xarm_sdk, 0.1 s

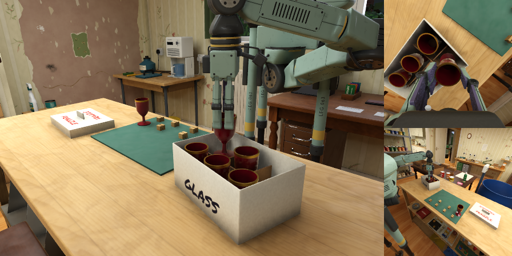R 685 -59 1019, 0 0 -100, -98 -20 0, 50. Base. Camera 1253 134 1208, -85 -41 -34, -43 90 -3
arm.set_servo_cartesian([685.0, -58.8, 1018.5, 179.8, 0.1, -78.7])
arm.set_gripper_position(353)
base.move(0.0, 0.0, 0.0)

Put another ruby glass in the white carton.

arm.set_servo_cartesian([684.7, -59.4, 984.9, 179.9, 0.0, -78.8])
arm.set_gripper_position(320)
base.move(-0.1, -0.2, 0.0)
